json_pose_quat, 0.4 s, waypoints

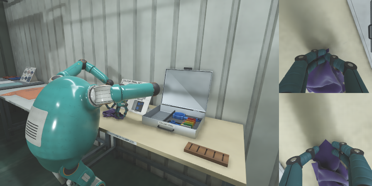R 373 -100 23, -1 0 -100, -96 27 1, 32, tips 0 -25 146, 12 24 147, -12 24 147. L 446 95 30, 0 0 -100, 77 -64 0, 0, tips 0 6 143, 12 -7 145, -12 -7 145. Base. Camera -502 -842 511, 81 53 -25, 55 -84 1
{"right": {"position": [0.373, -0.100, 0.023], "rotation": [0.002, 0.603, -0.798, -0.004], "gripper": 0.032, "thumb": [0.000, -0.025, 0.146], "index": [0.012, 0.024, 0.147], "middle": [-0.012, 0.024, 0.147]}, "left": {"position": [0.446, 0.095, 0.030], "rotation": [0.001, 0.905, 0.426, 0.001], "gripper": 0.000, "thumb": [0.000, 0.006, 0.143], "index": [0.012, -0.007, 0.145], "middle": [-0.012, -0.007, 0.145]}, "base": [0.000, 0.000, 0.000]}

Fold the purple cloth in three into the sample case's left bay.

{"right": {"position": [0.373, -0.100, 0.008], "rotation": [0.001, 0.603, -0.798, -0.003]}, "left": {"thumb": [0.000, 0.004, 0.142], "index": [0.012, -0.004, 0.144], "middle": [-0.012, -0.004, 0.144]}}
